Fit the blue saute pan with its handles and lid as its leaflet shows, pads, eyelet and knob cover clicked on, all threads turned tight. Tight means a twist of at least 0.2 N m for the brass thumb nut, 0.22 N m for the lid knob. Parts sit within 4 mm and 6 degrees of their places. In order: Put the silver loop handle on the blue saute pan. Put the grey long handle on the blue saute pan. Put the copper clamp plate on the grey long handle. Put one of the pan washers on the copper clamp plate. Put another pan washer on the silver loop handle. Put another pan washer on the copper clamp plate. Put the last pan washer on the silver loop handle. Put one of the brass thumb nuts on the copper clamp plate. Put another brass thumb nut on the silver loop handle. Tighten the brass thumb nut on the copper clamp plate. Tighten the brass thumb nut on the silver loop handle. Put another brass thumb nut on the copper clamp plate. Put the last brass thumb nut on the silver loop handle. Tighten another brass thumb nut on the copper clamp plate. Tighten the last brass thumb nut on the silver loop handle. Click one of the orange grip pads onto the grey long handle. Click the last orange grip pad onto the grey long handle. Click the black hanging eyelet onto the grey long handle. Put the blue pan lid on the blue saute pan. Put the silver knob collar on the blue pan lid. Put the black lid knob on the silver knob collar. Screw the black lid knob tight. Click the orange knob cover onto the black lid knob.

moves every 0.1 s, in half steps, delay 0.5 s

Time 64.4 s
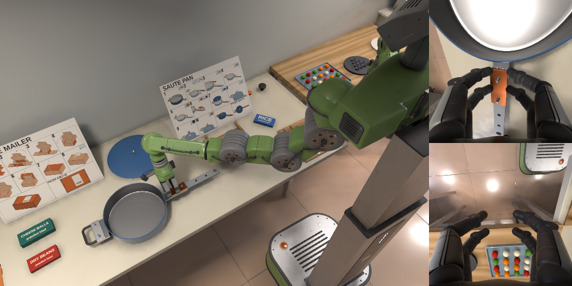C550 R678771559500600500412500452043t518470646i518530647m482530647r482470647e663731487 L443791433514597481452524585023t518518646i518479646m482479646r482518645e509718428

L505498504
L503498503
L504498502
L504500500
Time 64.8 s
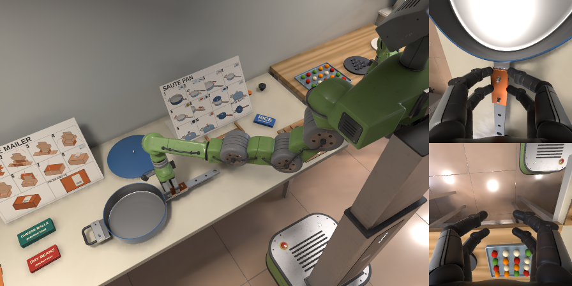C550 R677771559500600500412500452043t518470646i518530647m482530647r482470647e663731487 L443791433514597481452523585023t518519646i518480646m482480646r482519646e510718427

L505502498
L505506498
hold
hold
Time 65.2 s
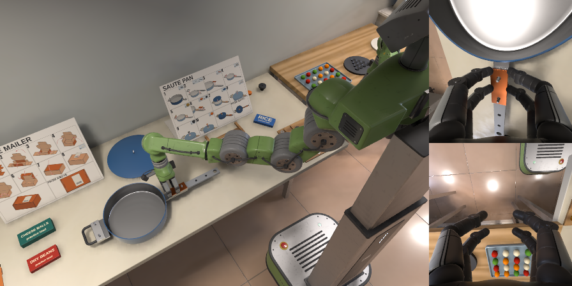C550 R677771559500600500412500452043t518470646i518530647m482530647r482470647e663731487 L443791433514597481452524585023t518518646i518479646m482480646r482519645e509718428

hold
L503502503
L502500505
L501500503t500488496i500519493m500518493r500484494
